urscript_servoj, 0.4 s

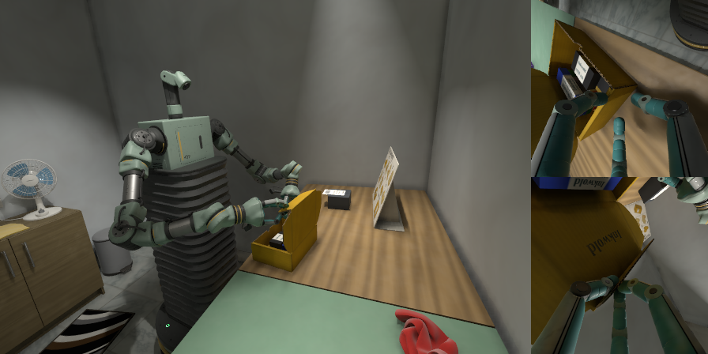R joints 32 37 -37 97 106 -30 -70, 602 -94 218, 58 81 -10, -33 35 88, 0, tips 0 -10 146, 0 5 143, -8 5 147. L joints 29 28 -25 96 98 -99 32, 508 123 66, 15 -63 -76, -85 32 -43, 39, tips 0 27 146, 24 -14 147, -24 -14 146. Torso joints 408. Base. Camera 965 -792 561, -50 82 -28, 86 50 -7
servoj([0.5594, 0.6453, -0.6494, 1.6914, 1.8485, -0.5268, -1.2206]) # right
rq_move(254) # right
set_thumb([0.000, -0.010, 0.146]) # right
set_index([0.000, 0.005, 0.143]) # right
set_middle([-0.008, 0.005, 0.147]) # right
servoj([0.4990, 0.4859, -0.4370, 1.6686, 1.7145, -1.7226, 0.5528]) # left
rq_move(185) # left
set_thumb([0.000, 0.027, 0.146]) # left
set_index([0.024, -0.014, 0.147]) # left
set_middle([-0.024, -0.014, 0.146]) # left
set_torso([0.408])
set_base([0.000, 0.000, 0.0000])

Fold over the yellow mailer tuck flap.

servoj([0.6899, 0.7574, -0.8145, 1.7912, 1.6482, -0.5099, -0.5317]) # right
rq_move(255) # right
set_thumb([0.000, -0.011, 0.146]) # right
set_index([0.001, 0.006, 0.143]) # right
set_middle([-0.009, 0.005, 0.147]) # right
servoj([0.4993, 0.4861, -0.4415, 1.6681, 1.7093, -1.7273, 0.5547]) # left
rq_move(190) # left
set_index([0.020, -0.010, 0.145]) # left
set_base([0.000, 0.000, -0.0001])
